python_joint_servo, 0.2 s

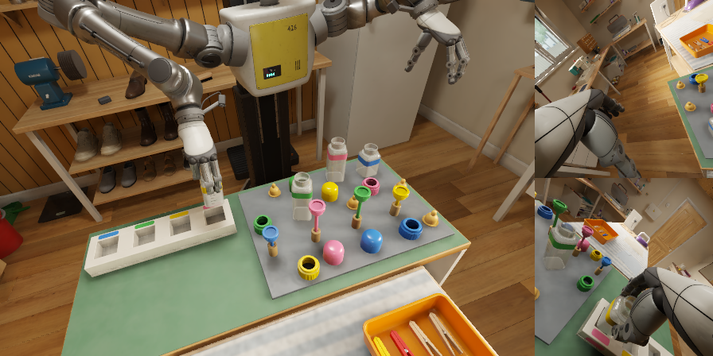R joints -36 123 28 122 -115 43 -113, 503 -399 976, 8 -10 -99, 99 -9 9, 43, tips 14 20 134, 26 79 135, 6 80 135, -11 46 61. L joints 79 77 -56 143 72 -98 98, 530 241 1096, 0 0 -100, -96 -29 0, 104, tips 9 10 133, 25 -112 135, 7 -113 135, -11 -113 131. Torso joints 664. Base. Camera 1024 -445 1413, -70 26 -66, 42 90 -9
right.servo_j([-0.624, 2.152, 0.493, 2.134, -2.009, 0.754, -1.964])
right.gripper.move(0.043)
right.move_thumb(0.014, 0.020, 0.134)
right.move_index(0.026, 0.079, 0.135)
right.move_middle(0.006, 0.080, 0.135)
right.move_ring(-0.011, 0.046, 0.061)
left.servo_j([1.383, 1.349, -0.980, 2.496, 1.252, -1.712, 1.710])
left.gripper.move(0.104)
left.move_thumb(0.009, 0.010, 0.133)
left.move_index(0.025, -0.112, 0.135)
left.move_middle(0.007, -0.113, 0.135)
left.move_ring(-0.011, -0.113, 0.131)
torso.move(0.664)
base.move(0.000, 0.000, 0.000)

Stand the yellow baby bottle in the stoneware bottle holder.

right.servo_j([-0.542, 2.009, 0.419, 2.097, -2.060, 0.797, -2.104])
right.gripper.move(0.028)
right.move_thumb(0.015, 0.041, 0.130)
right.move_index(0.025, 0.068, 0.133)
right.move_middle(0.006, 0.070, 0.132)
right.move_ring(-0.011, 0.046, 0.060)
left.servo_j([1.384, 1.348, -0.981, 2.496, 1.251, -1.714, 1.710])
